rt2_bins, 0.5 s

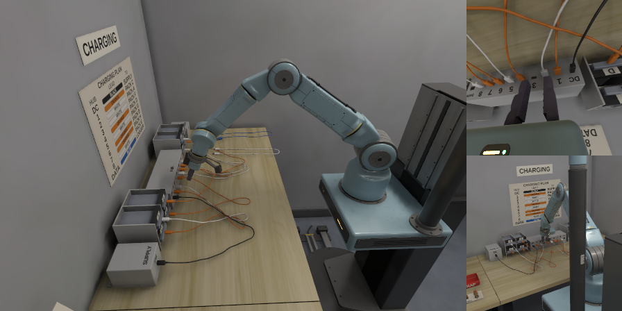R 714 -68 99, 38 0 -93, 0 100 0, 23. Base. Camera 557 744 707, -1 -84 -54, -100 3 -2

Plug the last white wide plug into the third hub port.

0 90 40 128 127 129 124 174 128 128 128
